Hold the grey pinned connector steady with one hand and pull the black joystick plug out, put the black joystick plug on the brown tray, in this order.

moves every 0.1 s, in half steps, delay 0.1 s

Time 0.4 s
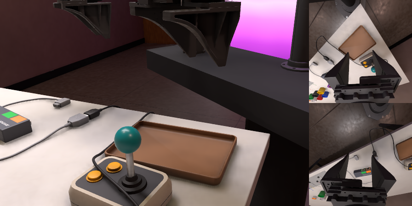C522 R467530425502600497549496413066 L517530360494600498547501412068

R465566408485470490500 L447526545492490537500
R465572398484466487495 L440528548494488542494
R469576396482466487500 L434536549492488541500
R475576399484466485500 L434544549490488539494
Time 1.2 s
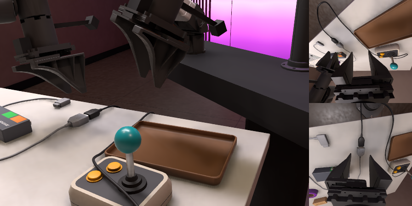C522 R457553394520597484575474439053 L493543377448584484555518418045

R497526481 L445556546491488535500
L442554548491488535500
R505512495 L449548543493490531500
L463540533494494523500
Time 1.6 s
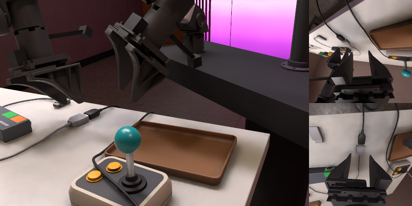C522 R456556392521596483576473441053 L482551386431569476555527421045

L479530519496496514500
hold
hold
hold
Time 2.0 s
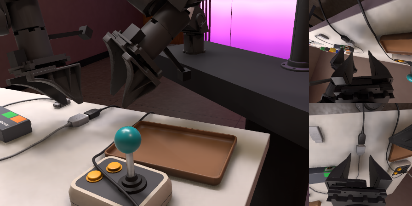C522 R456556392521596483576473441053 L479553388428564474554530422045

R512518488494500497496
R515528480492502497493
R519536481492502497500
R515530484 L502512502
R512532490498500498500
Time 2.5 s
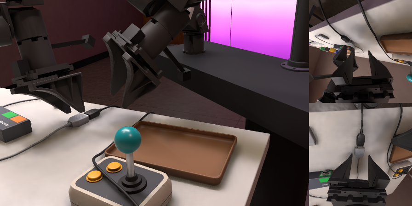C522 R458562389522595480575470441046 L479553388428564474554530422045

R511528496503500496500
R508528499 L502510502
R508528501
R506516501502500498500
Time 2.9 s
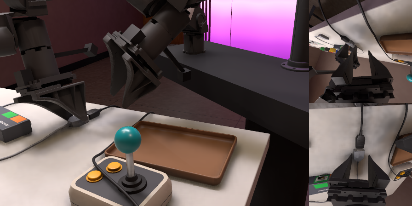C522 R458564389522595480575470441046 L479553388428564474554530422045

R504506501500500498500
R502504500
hold
R504504499
R502504498500500500500
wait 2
R502504500500500498460
R502504500500500498460
R504504499500500500460
R504504499500500500490
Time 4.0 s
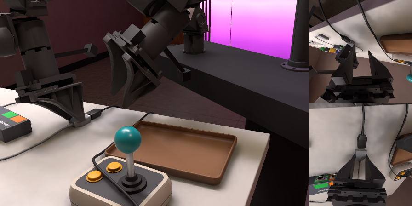C522 R458564389522595480575470441030 L479553388428564474554530422045

R502504500500500500490
R502506500500500498490
hold
R504504499
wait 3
R498498498500510500500 L495508507
R496492497498520502500 L488510512
R498490498498530502500 L479514519
R496490499498536500500 L470516526
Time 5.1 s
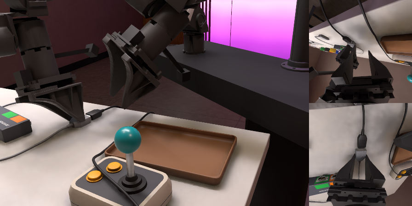C522 R458564389520595478570470436030 L478554389428564474555529422045

R494494501500536500500 L463518531
R493498503500530502500 L463520531
R495502505502520502500 L467522530
R495506507 L474524524
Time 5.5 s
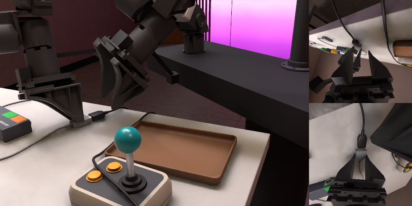C522 R458564389515596476558471424030 L471557394427564474554530422045

L485518516
L495514507
R497504508502504502500
L500508502
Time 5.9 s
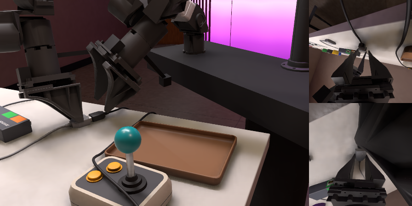C522 R458564389515595474555470422030 L469559396427564475554530422045

hold
hold
R497512510504502501500 L493514493498498498497
R496518514506502501500 L486518486496498497496
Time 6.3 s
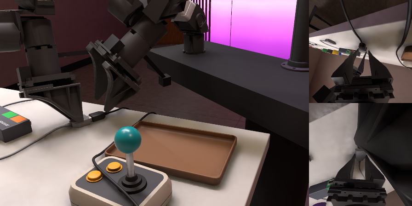C522 R458564389515595474554470422030 L468558396428564474554530422043

R497532518510502501500 L480522485494498497500
R498546526514500500500 L474524482496496497500
R497562532518500501500 L474520482
R498576538520500501500 L482520487
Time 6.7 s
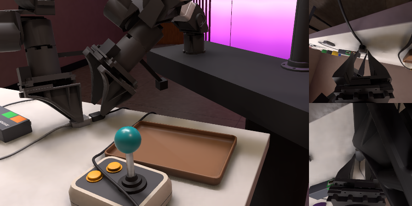C522 R457565389515596475554471421030 L465561395428564473555529422041

R499584544524498500500 L493522493
R499590546 L503528494497500495500
R501592547 L505526493497500493500
R501592547524498500500 L505524493
